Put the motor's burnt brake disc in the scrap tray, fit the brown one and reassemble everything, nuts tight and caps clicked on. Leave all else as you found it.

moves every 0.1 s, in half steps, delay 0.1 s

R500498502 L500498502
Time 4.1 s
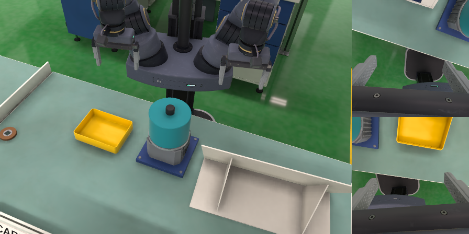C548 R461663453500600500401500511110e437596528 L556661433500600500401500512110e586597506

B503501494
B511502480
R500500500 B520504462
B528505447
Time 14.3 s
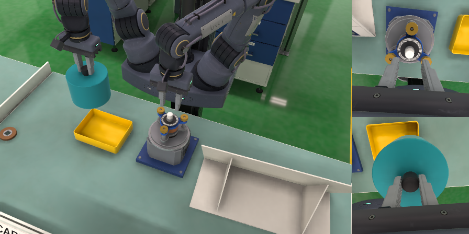C548 R432668450500600500406500535027e433597529 L503672418500600500406500535036e564598466

R409544542
R411550542
R415558542
R422566537
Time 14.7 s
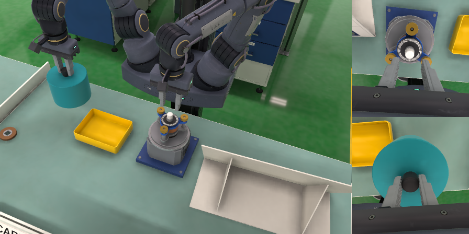C548 R412679459500600500406500535027e431597532 L503671418500600500406500535036e564598466

R442572528
R459578521
R483568511
R496554506
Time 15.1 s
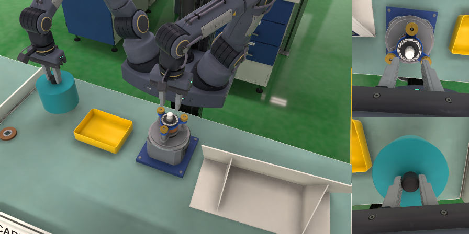C548 R401695464500600500406500535027e427599527 L503672418500600500406500535036e564598466

R502532502
R502518502500500500523
R502508500
hold
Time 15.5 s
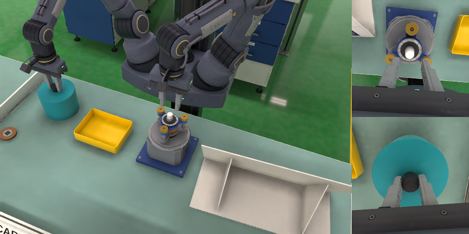C548 R400702464500600500406500535027e426600525 L503671418500600500406500535036e564598466

hold
hold
hold
hold
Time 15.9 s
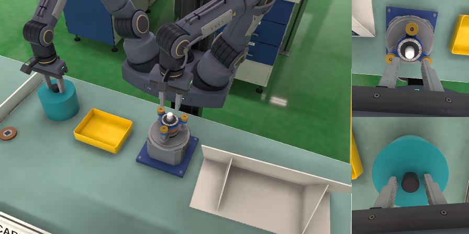C548 R400702464500600500406500535050e426600525 L503672418500600500406500535036e564598466

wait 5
R504498502 L504498502
hold
hold
hold
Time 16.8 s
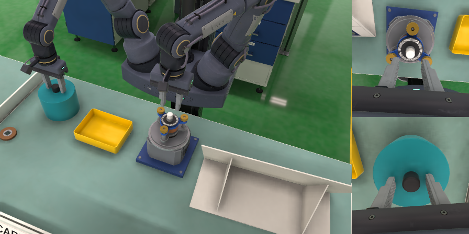C548 R401702464500600500406500535050e426600525 L504671418500600500406500535036e564598467

L502516498
L500532496
L502544498
L502544500
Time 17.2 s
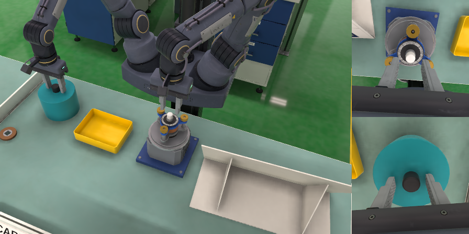C548 R401702464500600500406500535050e426600525 L504677418500600500406500535036e563598465

L502534502
L500520502
L500506502
hold
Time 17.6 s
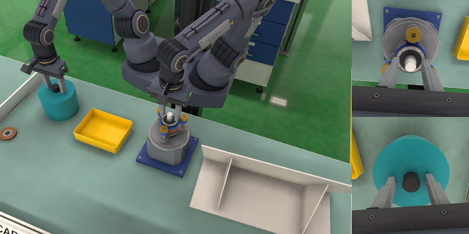C548 R401702464500600500406500535050e426600525 L504682418500600500406500535036e562599464

hold
L502498502500500500464
hold
hold
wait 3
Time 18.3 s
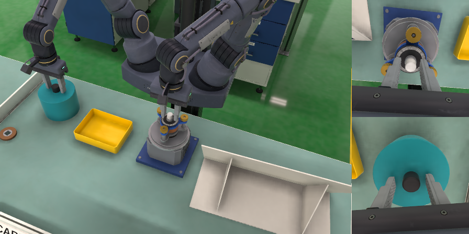C548 R401702464500600500406500535050e426600525 L504682418500600500406500535017e562599464

hold
hold
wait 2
R502488500 L502492502
R502474500 L502484502
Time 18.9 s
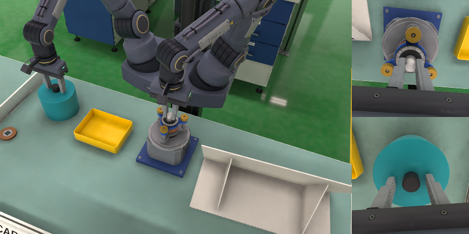C548 R401701464500600500406500535050e426600525 L504682418500600500406500535017e562599464

R502462502 L502472502
R506454500500500500486 L508470501
R531452488 L538482497
R562454474 L574498493
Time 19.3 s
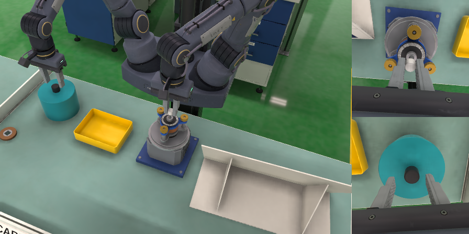C548 R403693463500600500406500535050e428599529 L506677417500600500406500535017e565598466

R586458462 L602514489
R597464457 L610526491
R601472457 L610532491
R603476455 L610534491
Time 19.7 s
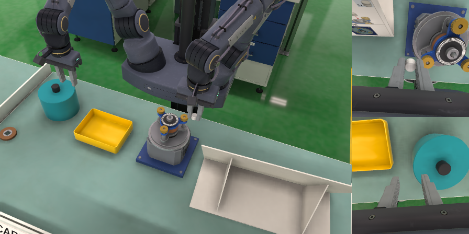C548 R422685454500600500406500535036e431598527 L528682415500600500406500535017e575597473

R603478455 L608536491
R605480455 L608538491
R605482457 L606540491
R603482455 L606542491
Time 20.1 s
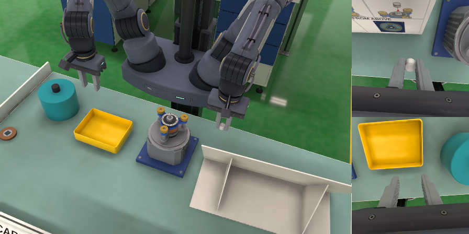C548 R444681445500600500406500535036e434598518 L550690413500600500406500535017e580597477

R601484455 L602544491
R605484455e522512438 L604546491
R601486457 L600548491
R601486455 L600552493
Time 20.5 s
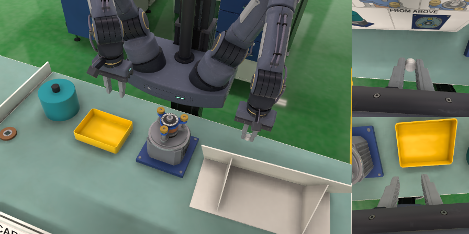C548 R465678435500600500406500535036e439600506 L572700411500600500406500535017e582598475

R605488455 L596558494
R605490455 L592564492
R603492455 L574570493
R599494457 L554572496498500498500
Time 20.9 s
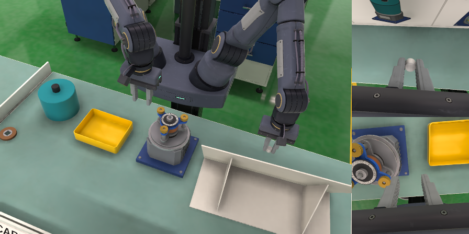C548 R487676425500600500406500535036e450604492 L590714409500600501406499535017e584602466

R594500460 L528564500
R582508466 L508552503
R549524481 L498536502
R518534495 L498520502
